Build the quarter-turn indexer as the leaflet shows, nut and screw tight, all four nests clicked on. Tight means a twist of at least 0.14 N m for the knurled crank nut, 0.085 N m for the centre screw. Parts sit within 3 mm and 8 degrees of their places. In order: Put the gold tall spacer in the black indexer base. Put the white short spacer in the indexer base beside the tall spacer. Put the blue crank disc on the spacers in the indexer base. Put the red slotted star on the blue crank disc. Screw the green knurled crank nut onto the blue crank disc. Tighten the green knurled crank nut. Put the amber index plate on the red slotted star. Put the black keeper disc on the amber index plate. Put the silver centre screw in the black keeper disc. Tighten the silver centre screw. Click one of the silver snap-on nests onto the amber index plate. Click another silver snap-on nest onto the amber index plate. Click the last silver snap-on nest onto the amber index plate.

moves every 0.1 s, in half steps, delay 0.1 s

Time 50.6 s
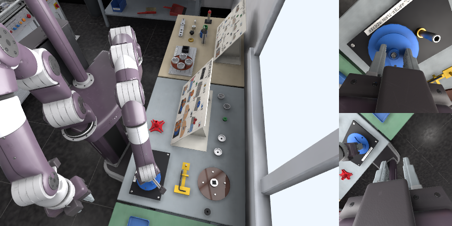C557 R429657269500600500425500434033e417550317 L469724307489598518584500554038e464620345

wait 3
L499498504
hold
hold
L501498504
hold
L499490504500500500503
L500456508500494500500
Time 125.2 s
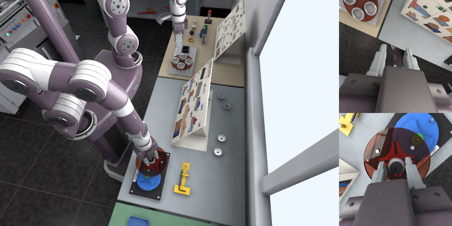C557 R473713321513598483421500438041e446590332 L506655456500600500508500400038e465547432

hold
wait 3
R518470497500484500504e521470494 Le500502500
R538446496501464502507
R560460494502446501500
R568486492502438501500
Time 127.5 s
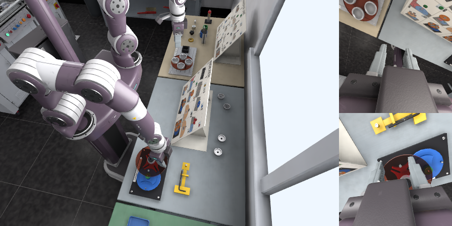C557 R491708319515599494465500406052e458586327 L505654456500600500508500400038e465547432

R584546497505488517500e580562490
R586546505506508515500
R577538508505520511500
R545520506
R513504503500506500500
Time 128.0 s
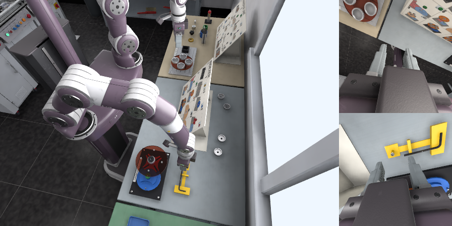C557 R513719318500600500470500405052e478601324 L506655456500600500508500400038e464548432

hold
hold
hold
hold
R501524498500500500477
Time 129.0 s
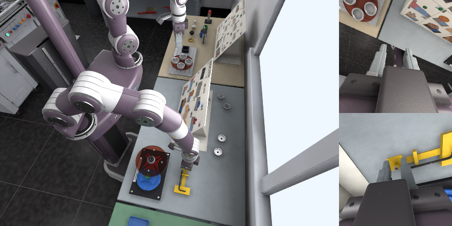C557 R515730318499600500468500405023e482611324 L506655456499600500508500400038e464548432

hold
R496498501500500500477
hold
hold
hold
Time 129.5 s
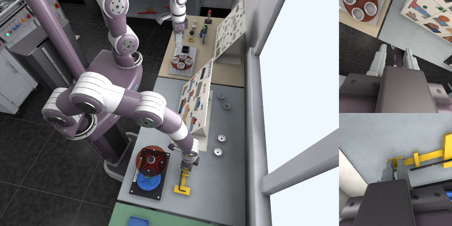C557 R515731319500600500468500405009e482613324 L506655456500600500508500400038e464548432

R498496499
R498486499
R498474499
R498452499
R498448499
R498466499
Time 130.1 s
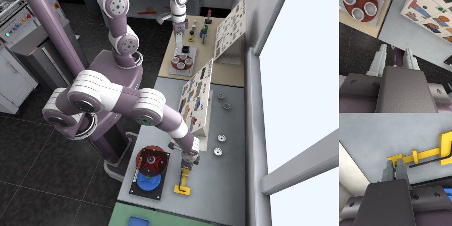C557 R515726319500600500468500405009e481608324 L506655456499600500508500400038e464548432

hold
hold
hold
R480486495499466498500
R460474490499434498500
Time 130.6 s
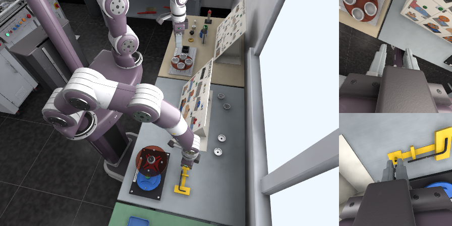C557 R515722318500600500468500405009e480605324 L506655456499600500508500400038e464548432

R449468487500420500500
R448470485501418502500
R451470487499418502500
R451472487498418501500
R452472491498418501500
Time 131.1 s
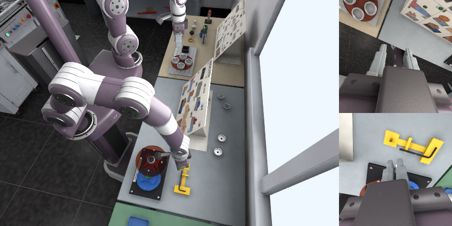C557 R504715316500600500534500406009e474595322 L506655456499600500508500400038e464548432

R452472492500418500500
R453474496499418502500
R454476498498418501500
R457478502498418501500
R458478505500418500500
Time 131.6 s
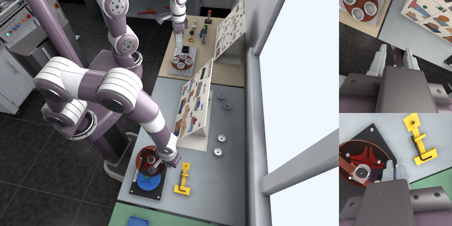C557 R492708314500600500589500455009e467586321 L506655456499600500508500400038e464548432

R457482510501418502500
R458488512499420502500
R458492514498418501500
R459496516500418500500
R459498518500418500500
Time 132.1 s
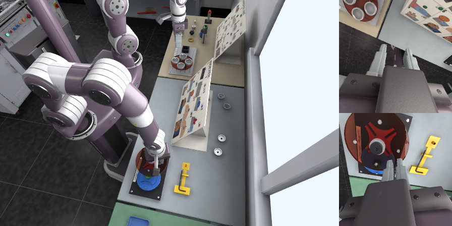C557 R481705317500600500596500528009e462580322 L506655456499600500508500400038e464548432

R458502520500420500500
R460502521500420500500
R462504519498424501500
R474502511500450500500
hold
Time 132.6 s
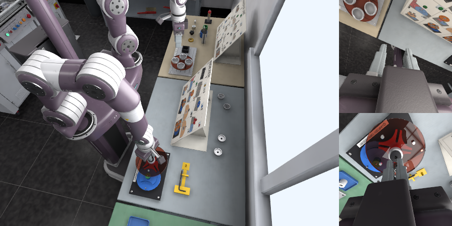C557 R471705322500600500553500585009e458579325 L506655456499600500508500400038e464548432

hold
hold
hold
hold
R497506503
R495514504
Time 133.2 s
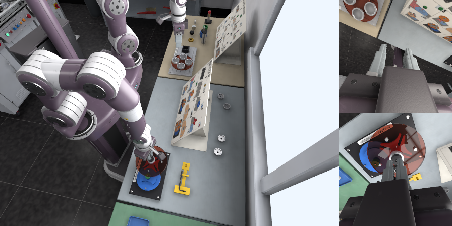C557 R470705323500600500545500589009e459579325 L506655456500600500508500400038e464548432

R496516501
R498514501
R500520500e502520499 Le500498500
R498526501e502526499
R498518499e500518500 Le498502499
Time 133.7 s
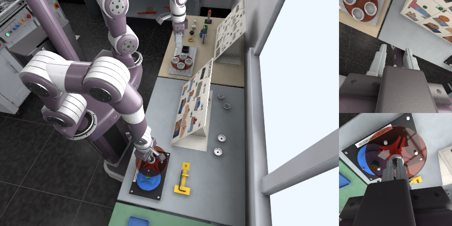C557 R469710323499600500546500589009e461583325 L506655456500600500508500400038e464548432

R498504499
hold
hold
R501500502500546500500e532498497 Le500502500
R504500505502592499500e545498498 Le500504500
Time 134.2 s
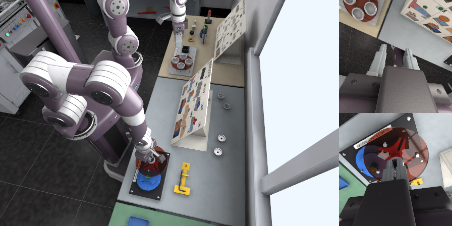C557 R469712323500600500548500588009e461585325 L506655456499600500508500400038e464548432

R505500505502610499500
R505500505502612499500
R507500502499612498500
R506500500501614498500e515502500 Le500502500
R508500498502614499500
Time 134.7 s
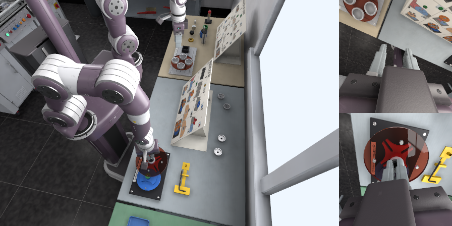C557 R471712324500600499600500506009e467585326 L506655456500600500508500400038e464548431

R507500496502614499500
R505500495500614500500
R504500493499612498500
R504500493501612498500
R502500491501612498500
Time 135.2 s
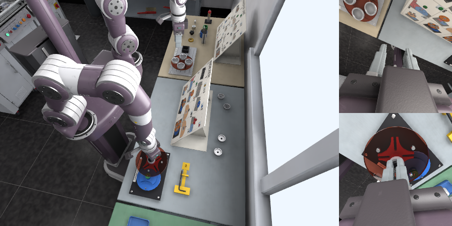C557 R473712323500600500557500418009e467585325 L506655456500600500508500400038e464548431

R499500490500612500500
R499502490500614500500
R497502490500612500500
R495502491500612500500
R493502491500612500500
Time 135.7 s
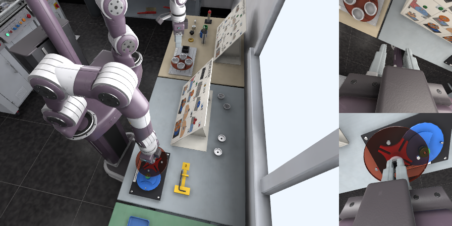C557 R473712321500600500458500409009e465585324 L506655456500600500508500400038e464548431

R492502492499610498500
R490502494500612500500
R488502495500612500500
R489502497500612500500
R489502499500612500500
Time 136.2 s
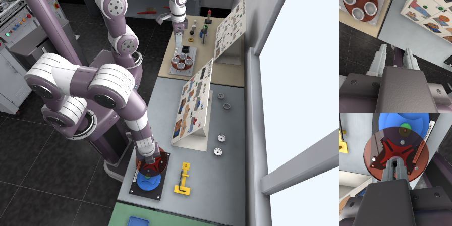C557 R472712320500600500401500488009e463585323 L506655456500600500508500400038e464548431

R488502501500612500500
R488502501502612499500
R490502503502612499500
R491502505500612500500
R491502507500612500500
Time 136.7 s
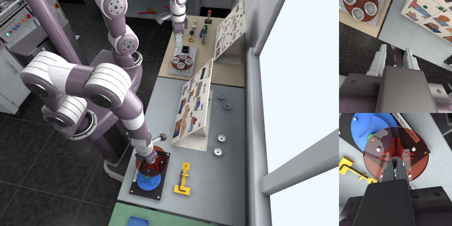C557 R470712321500600500439500579009e461585323 L506655456500600500508500400038e464548431

R493502506500606500500
R495502504502568501500
hold
hold
hold
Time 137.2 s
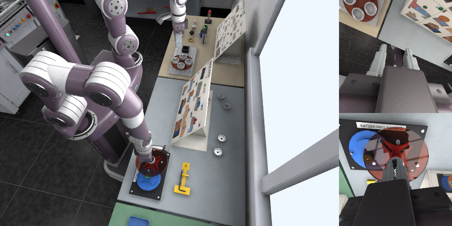C557 R469712322500600501495499600009e460585324 L506655456499600500508500400038e464548431

R496502499498498501514
R496502499498498501512
hold
R499502498
R499502498500492500500
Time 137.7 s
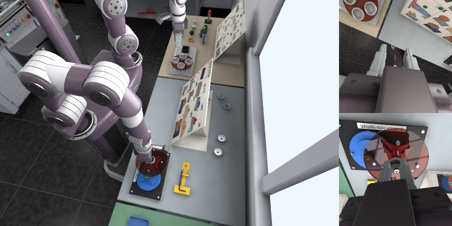C557 R469712322500600500495500600020e460585325 L506655456500600500508500400038e464548431

R499502498500454500500
R499502498500412500500
R500502500501390502500
R502502499501384502500
R502502501500386500500
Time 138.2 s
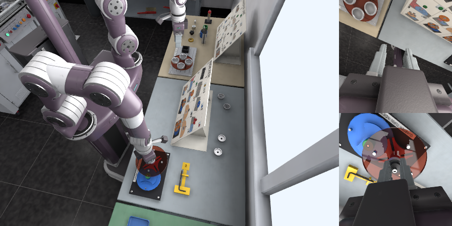C557 R469712322500600500438500578021e460585324 L506655456500600500508500400038e464548431

R501500502500386500500
R501500502500386500500
R498500501498386501500
R498500501498388501500
R496500501501386502500
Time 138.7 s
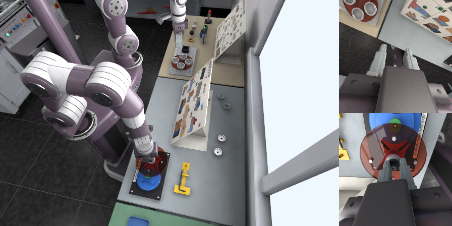C557 R470712322500600500403500477021e461585324 L506655456499600500508500400038e464548431

R496500501501386502500
R498500501500388500500
R500500500498388501500
R500500500498388501500
R500500500500388500500
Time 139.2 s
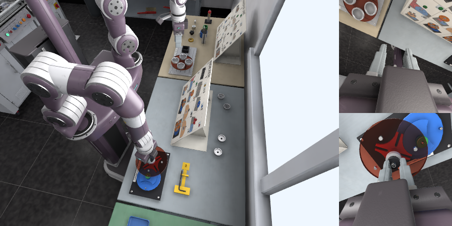C557 R470712322500600500461500408021e461585324 L506655456500600500508500400038e464548431

R502500499500390500500
R501498502498388501500
R499498504498388501500
R499500504498390501500e511500501 Le500502500
R497500505498388501500
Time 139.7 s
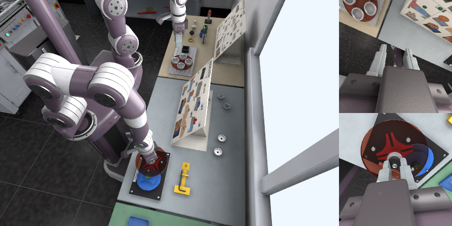C557 R471712322501600500566500425022e463585324 L506655455499600500508500400038e464548431

R495498505498390501500
R493498504498392501500
R492500502499392502500
R494502500499390502500
R494500500501388502500
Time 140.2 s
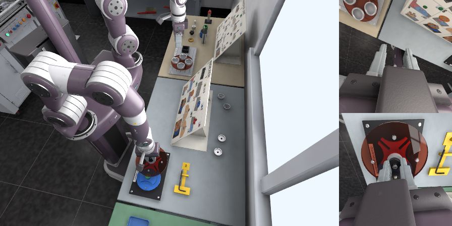C557 R472712322501600499600499506022e461585325 L506655456499600500508500400038e464548431

R494498500501388502500
R494500500498390501500
R496500499498394501479
R496498499498430501500
hold
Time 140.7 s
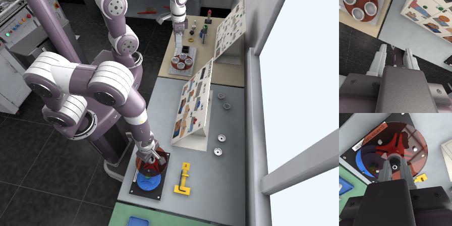C557 R472712323501600500550500587017e462585325 L506655456499600500508500400038e464548431

hold
R493500496501502502500
hold
hold
hold
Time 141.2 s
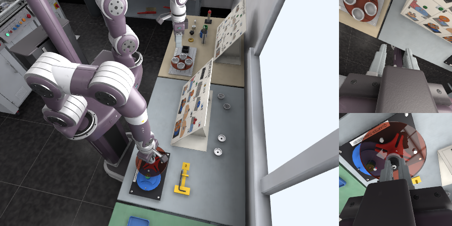C557 R472712323501600501544499590016e463585324 L506655456499600500508500400038e464548431

hold
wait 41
R493500496498508501500
R494500493498544501500
R492500494499586502500
R493500496499610502500
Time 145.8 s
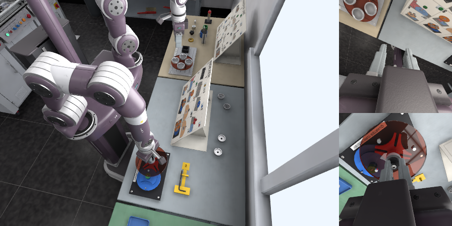C557 R472712323501600501561498579016e462585324 L506655456499600500508500400038e464548431

R491500496499618502500
R491500498501618502500
R489500499501616504500
R490500501503616503500
R490500501503616503500
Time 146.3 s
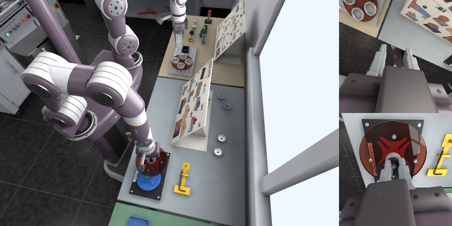C557 R472712322501600500599499490016e461585325 L506655456499600500508500400038e464548431

R490500503502618501500e498502501 Le500500500
R493500504502618501500e491502505
R493500504502616501500e514500498 Le503498503
R493500506502616501500
R495500505504618505500
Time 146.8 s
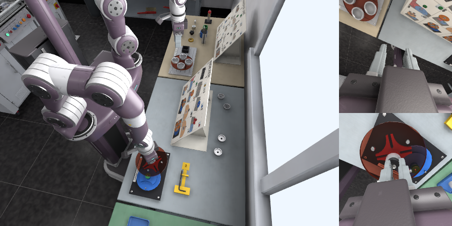C557 R471712322500600500543500410010e462585324 L506654456500600500508500400038e463549431

R504498501502618499500
R504498499502616499500
R504498499501616498500
R503498497501616498500
R503498495499616498500
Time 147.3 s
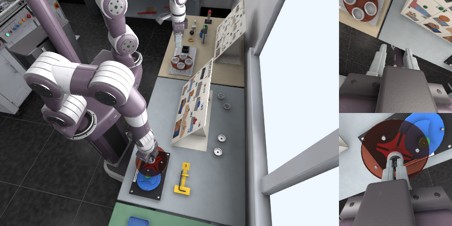C557 R471712323499600500444500417009e463585325 L506655456500600500508500400038e464548432

R503498495499618498500
R502498493499618498500
R500498494499616498500
R498498492499616498500
R498498492499616498500
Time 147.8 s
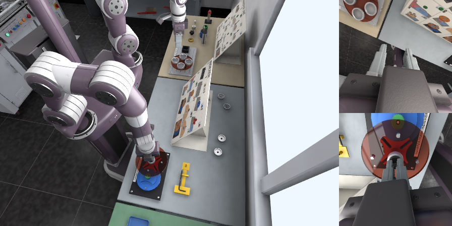C557 R471712323499600501400499505009e463585324 L506655456499600500508500400038e464548432

R496498493498618501500
R494498493498618501500
R494498493498618501500
R492498494498616501500
R490498494498610501500
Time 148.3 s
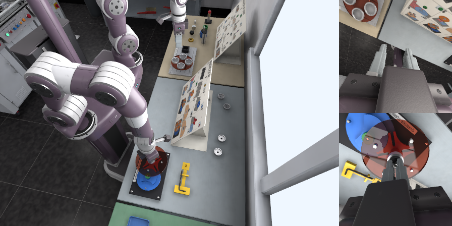C557 R472712323500600501453499588009e463585324 L506655456499600500508500400038e464548431

R491498496500576500500
R491498496501534502500
R491498498499510502500
hold
hold
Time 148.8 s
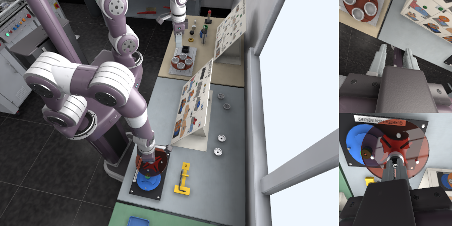C557 R472712322500600500494500600009e463585324 L506655456499600500508500400038e464548431

hold
R489498499500502500514
R489498499500502500512
R493498498
hold
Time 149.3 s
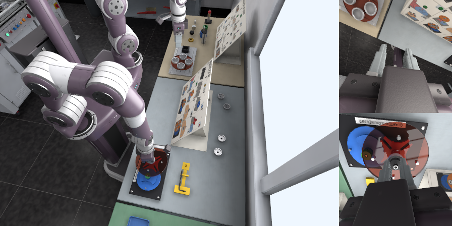C557 R471712322501600500494500600021e462585324 L506655456500600500508500400038e464548432

R499500498501494502500
R500500500500456500500
R498500501500414500500
R498498501498392501500
R498498499498388501500
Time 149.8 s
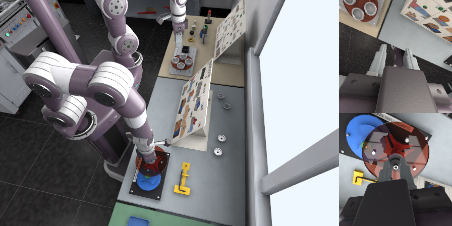C557 R471712322500600500454500589021e462585324 L506655456500600500508500400038e464548432

R499498498500388500500
R499500498500390500500
R498500501500390500500
R498498501500388500500
R498498501500388500500
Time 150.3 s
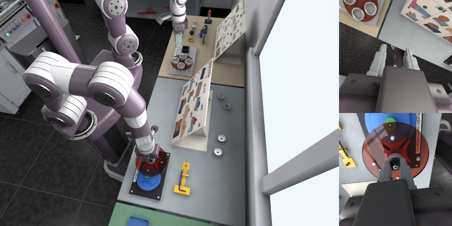C557 R471712322500600500400500507021e462585324 L506655456500600500508500400038e464548432

R500500500498388501500
R500500500498390501500
R498498499500390500500
R498498499500388500500
R498500499498388501500
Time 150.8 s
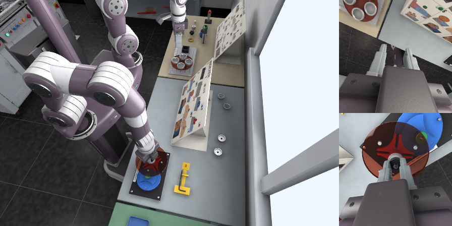C557 R471712322500600500443500418021e462585324 L506655456499600500508500400038e464548432

R498500501498388501500
R498500501500390500500
R500498500500390500500
R498498501498388501500e514498498 Le500502500
R496500501500388500500
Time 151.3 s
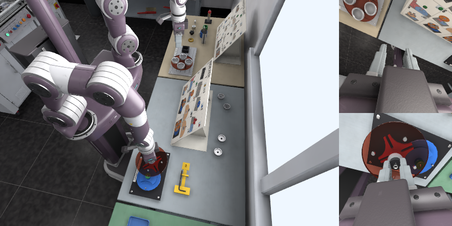C557 R471711322500600500541500409021e462585324 L506655456499600500508500400038e464548432

R498500501498390501500
R499500498498390501500
R499498498498388499500
R498498501500388500500
R500500500500390500500
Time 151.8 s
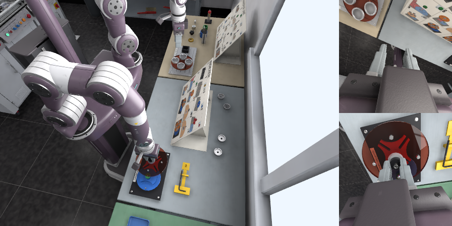C557 R471712322500600500599500488021e462585325 L506655456500600500508500400038e464548431

R498500501500390500500
R498498501500390500500
R498498501498388501500
R498498499499396498479
R499500498499434498500
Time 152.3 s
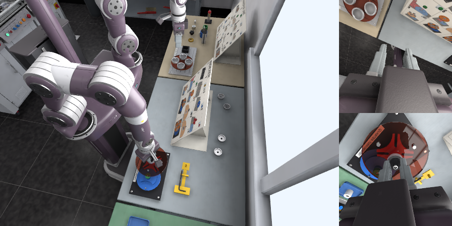C557 R471712322500600500562500578021e463585325 L506655456500600500508500400038e464548431

R498500499500476500500
hold
R500500500500510500500
R500500500500548500500
R500500500502588499500
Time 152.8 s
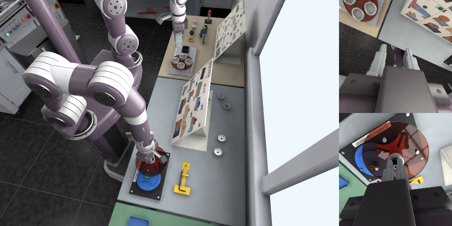C557 R471712322500600500550500586009e462585324 L506655456500600500508500400038e464548431

R500500500502608499500
R500500500500612500500
R500500500500612500500
R499500498500612500500
R498500499502612499500
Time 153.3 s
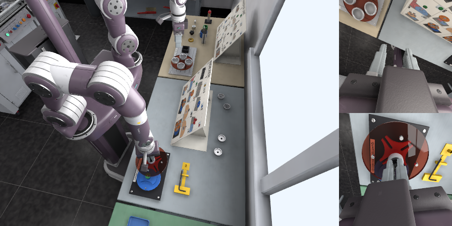C557 R471712322500600500600500506009e462585325 L506655456500600500508500400038e464548431

R498500499502612499500
R498500499500612500500
R498498499500610500500
R498498499502610499500
R498498499502612499500
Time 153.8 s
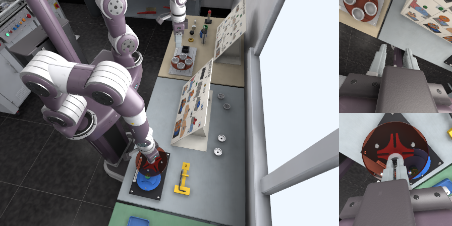C557 R471712322500600500557500418009e461585325 L506655456500600500508500400038e464548431

R496498499502612499500
R496498501500612500500
R496498501500612500500
R496498501502610501500
R496498501502610499500
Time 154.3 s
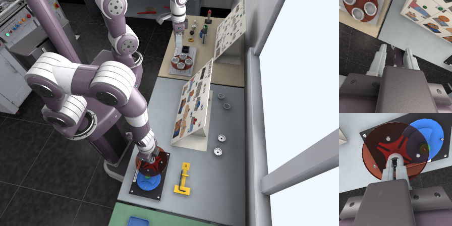C557 R472712322500600499449499414009e463585325 L506655456499600500508500400038e464548431

R496498501502612499500
R496498501502612499500
R496498501502610499500
R496498501502610499500
R496498501502612499500
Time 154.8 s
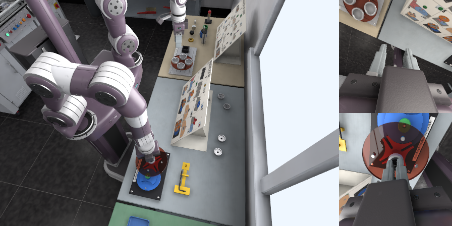C557 R471712322500600500401500488009e463585325 L506655456499600500508500400038e464548431

R498498501502612499500
R498498501502612499500
R498498501499610498500
R498498501499612498500
R498498501502612499500
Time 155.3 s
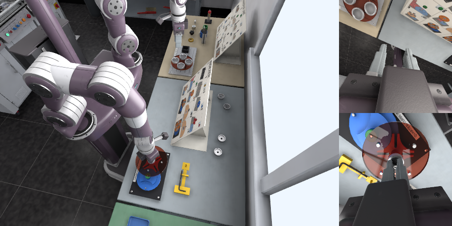C557 R471712322500600500439500579009e463585324 L506655456500600500508500400038e464548431

R498498501502604499500
R498498501500566500500
hold
hold
hold
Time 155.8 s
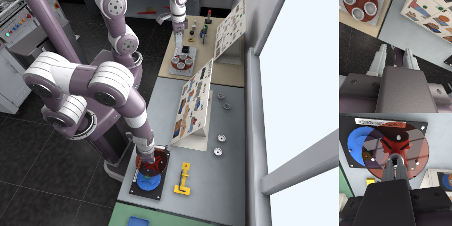C557 R471712322500600500495500600009e463585324 L506655456500600500508500400038e464548431

hold
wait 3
R498496501500500500514
R498496501500500500512
hold
R498500499
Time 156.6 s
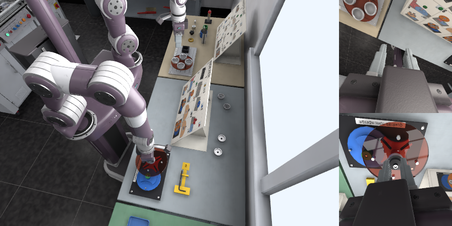C557 R471711323500600500494500600021e463585325 L506655456500600500508500400038e464548431

R498500499500476500500
R498500499500432500500
R498498499500400500500
R500498500500388500500
R500498500500388500500
